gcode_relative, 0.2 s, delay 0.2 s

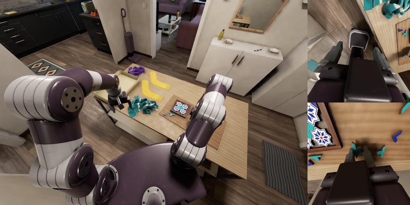R 310 -476 67, -1 0 -100, -71 -70 1, 29. L 409 62 333, 0 0 -100, 0 -100 0, 94. Base. Camera 12 -24 877, 57 -17 -81, -29 -96 0

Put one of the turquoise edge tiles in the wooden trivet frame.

T1 G91 G1 X50.9 Y17.5 Z-0.5 A0.1 B0.1 C-1.0 S25.4
